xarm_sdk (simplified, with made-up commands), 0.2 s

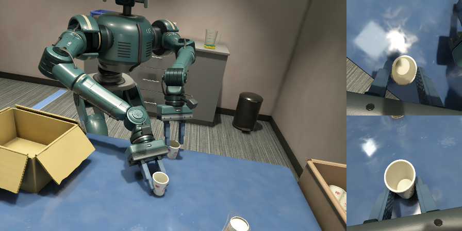R 708 -280 23, 83 -11 -55, -14 -99 0, 34. L 599 -137 60, 30 -10 -95, -28 -96 1, 39. Camera 1135 -669 511, -65 62 -43, 63 76 14
right.set_servo_cartesian([708.2, -280.0, 23.0, -179.7, -56.5, -8.2])
right.set_gripper_position(261)
left.set_servo_cartesian([599.2, -136.8, 60.4, 179.2, -18.4, -16.0])
left.set_gripper_position(301)

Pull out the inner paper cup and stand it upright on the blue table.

right.set_servo_cartesian([707.5, -278.7, 17.9, -179.7, -56.4, -8.3])
right.set_gripper_position(235)
left.set_servo_cartesian([599.3, -136.8, 57.2, 179.2, -18.3, -16.0])
left.set_gripper_position(281)
